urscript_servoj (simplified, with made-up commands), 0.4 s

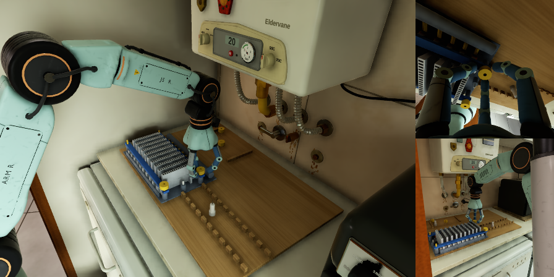R joints -2 12 91 0 65 97, 486 20 65, -1 0 -100, -8 -100 0, 34, tips 0 -25 147, 22 12 146, -21 13 146. Torso joints 105. Base. Camera 119 -526 580, 50 69 -53, 82 -58 1
servoj([-0.0422, 0.2174, 1.5814, -0.0082, 1.1331, 1.6922])
rq_move(194)
set_thumb([0.000, -0.025, 0.147])
set_index([0.022, 0.012, 0.146])
set_middle([-0.021, 0.013, 0.146])
set_torso([0.105])
set_base([0.000, 0.000, 0.0000])

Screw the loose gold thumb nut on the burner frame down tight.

servoj([-0.0421, 0.2175, 1.5813, -0.0080, 1.1330, 1.6956])
rq_move(212)
set_thumb([0.000, -0.019, 0.147])
set_index([0.018, 0.010, 0.146])
set_middle([-0.017, 0.010, 0.146])
set_base([0.000, 0.000, -0.0004])
